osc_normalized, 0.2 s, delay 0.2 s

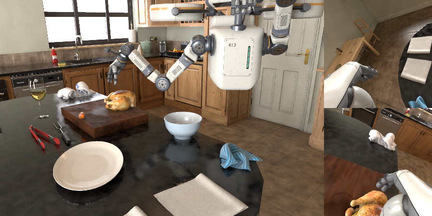R -47 -663 204, 15 -20 -97, -82 -57 -1, 85, tips 18 -7 124, 21 93 126, 4 93 127, -16 133 108, -37 120 89. L 432 -81 547, 0 0 -100, -100 0 0, 96, tips 15 12 123, 21 -106 124, 4 -106 125, -13 -107 122, -28 -104 102. Camera 1382 -249 511, -95 -9 -31, -9 100 -2

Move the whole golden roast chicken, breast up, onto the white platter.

[0.003, -0.003, -0.072, 0.000, 0.000, 0.007, -0.52, 0.004, 0.031, 0.000, -0.001, -0.018, -0.007, 0.000, 0.000, 0.000, 0.000, 0.000, 0.000, -0.004, 0.013, -0.012, 0.000, 0.000, 0.000, 0.000, 0.000, 0.000, -1.00, 0.000, 0.000, 0.000, 0.000, 0.000, 0.000, 0.000, 0.000, 0.000, 0.000, 0.000, 0.000, 0.000, 0.000, 0.000]
